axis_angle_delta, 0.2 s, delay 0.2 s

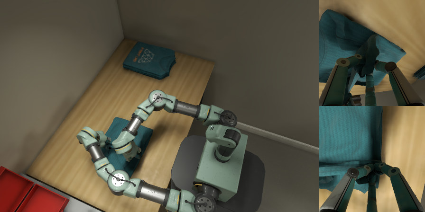R 467 44 91, -1 -25 -97, -86 50 -12, 4, tips 0 -3 147, 8 8 147, -13 8 141. L 649 42 92, -1 -34 -94, 85 -49 17, 1, tips 0 0 145, 15 -7 141, -2 -9 146. Base. Camera 133 419 1297, 22 -50 -84, -93 -36 -3

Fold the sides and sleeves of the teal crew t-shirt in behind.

right position: 0.1 0.2 -1.6; rotation: -1.00 -0.04 0.00 5.7; gripper: 2.8; thumb: 0.0 2.9 -2.2; index: -3.5 -2.3 -3.3; middle: 2.0 -1.2 -1.4
left position: 0.2 0.1 -1.7; rotation: -1.00 0.05 0.00 8.6; gripper: 2.8; thumb: 0.0 -2.5 -2.0; index: -2.2 1.1 -1.5; middle: 3.1 2.6 -3.3
base: 0.0 0.0 0.0
